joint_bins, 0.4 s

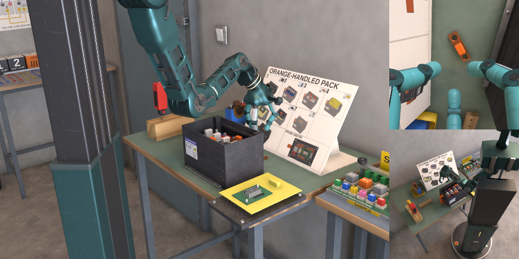R joints -61 17 91 -26 -77 -136, 340 376 110, 0 5 -100, -96 -28 -1, 39, tips 0 -28 152, 24 14 152, -24 14 153. Torso joints 822. Base. Camera 350 -1003 630, -16 92 -35, 99 14 -7

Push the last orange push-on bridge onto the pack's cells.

128 126 101 122 154 144 67 128 128 128 128 128 128 128 128 128 128 128 128 128
